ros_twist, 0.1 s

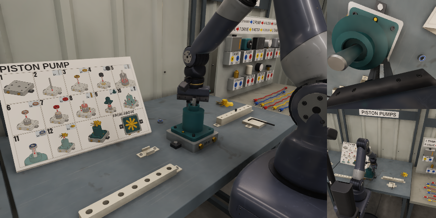R 449 -38 56, 0 0 -100, 82 57 0, 13. Base. Camera -19 519 352, 70 -62 -34, -66 -75 1

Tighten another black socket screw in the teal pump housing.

twist: {linear: {x: 0.004, y: 0.007, z: 0.003}, angular: {x: 0.00, y: 0.00, z: 2.05}}
gripper: {position: 0.013}
cmd_vel: {linear: {x: 0.000, y: 0.000}, angular: {z: 0.00}}
